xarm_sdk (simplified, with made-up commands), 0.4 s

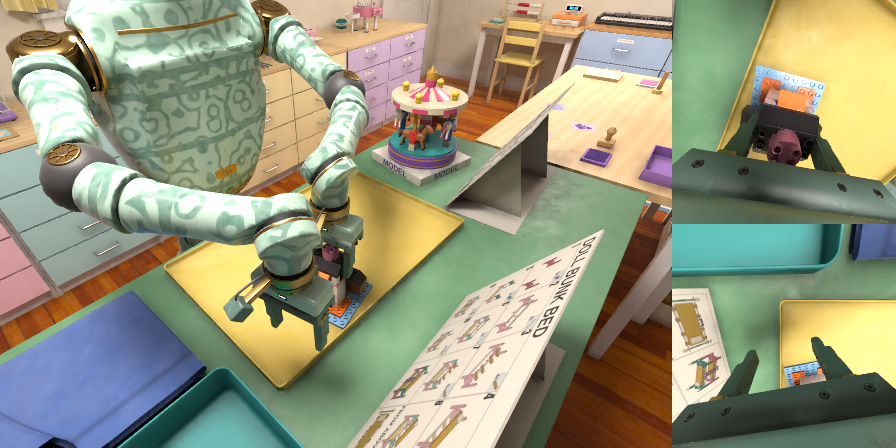R 624 -180 115, -1 1 -100, -97 -23 0, 74. L 546 -27 97, -1 0 -100, -97 -25 1, 64. Base. Camera 909 -383 598, -55 56 -62, 72 69 -1
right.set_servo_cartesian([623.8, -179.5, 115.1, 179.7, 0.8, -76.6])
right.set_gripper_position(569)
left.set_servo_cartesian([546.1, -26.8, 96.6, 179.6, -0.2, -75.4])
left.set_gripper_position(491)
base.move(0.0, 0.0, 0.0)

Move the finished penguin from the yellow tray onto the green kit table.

right.set_servo_cartesian([623.8, -179.5, 115.0, 179.7, 0.8, -76.6])
left.set_servo_cartesian([545.2, -27.0, 107.0, 179.6, -0.2, -75.4])
left.set_gripper_position(413)
